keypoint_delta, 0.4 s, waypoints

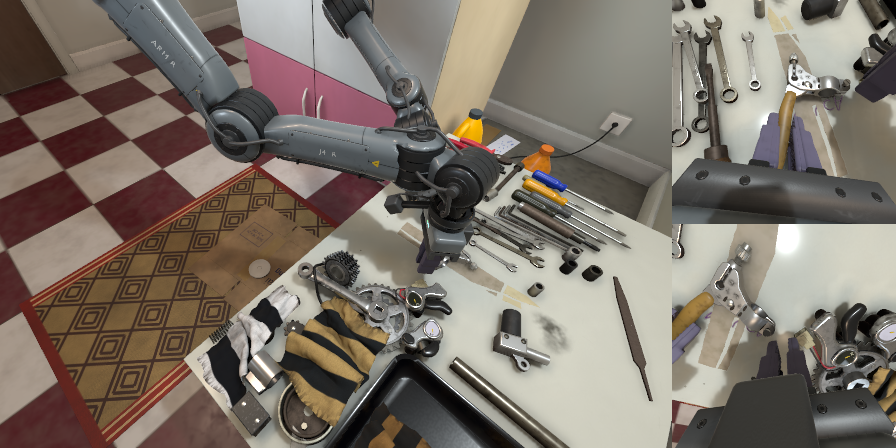R 181 510 319, -5 100 -5, -6 -6 -100, 12. L 237 531 427, 33 71 -62, -89 1 -46, 16. Base. Camera 551, 2 78 63, 100 -2 0

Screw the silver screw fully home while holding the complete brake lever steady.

R522501488513499497488499503 L500500500515500507487500492
